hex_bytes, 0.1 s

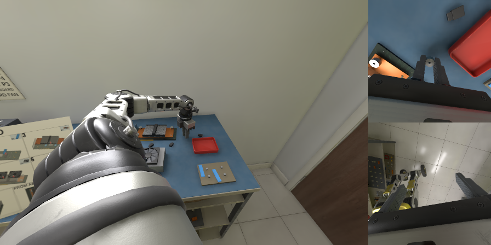R 394 217 -258, 0 100 0, 54 0 -84, 110. L 8 475 540, 0 100 0, 53 0 -85, 18. Base. Head 57 36. Camera 1360, 0 58 81, 100 0 0

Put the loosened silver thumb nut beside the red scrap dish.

8008008008008008000008017FF8457E87F27E6FF7800800800800800
